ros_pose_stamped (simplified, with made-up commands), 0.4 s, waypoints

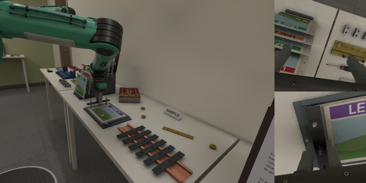R 535 -190 51, -1 0 -100, -10 -99 0, 23. L 543 198 363, 0 0 -100, 0 100 0, 110. Base. Camera 97 -930 395, 69 66 -31, 71 -71 6
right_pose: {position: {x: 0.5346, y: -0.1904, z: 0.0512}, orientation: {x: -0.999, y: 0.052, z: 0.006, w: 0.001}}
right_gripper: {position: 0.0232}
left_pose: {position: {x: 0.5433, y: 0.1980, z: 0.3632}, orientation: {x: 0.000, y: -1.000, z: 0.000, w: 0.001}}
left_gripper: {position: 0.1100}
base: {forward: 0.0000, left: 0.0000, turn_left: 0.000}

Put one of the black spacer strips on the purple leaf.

right_pose: {position: {x: 0.5345, y: -0.1901, z: 0.0294}, orientation: {x: -0.999, y: 0.051, z: 0.012, w: 0.004}}
right_gripper: {position: 0.0382}
left_pose: {position: {x: 0.5433, y: 0.1979, z: 0.3632}, orientation: {x: 0.000, y: -1.000, z: 0.000, w: 0.000}}
base: {forward: 0.0001, left: 0.0001, turn_left: 0.000}
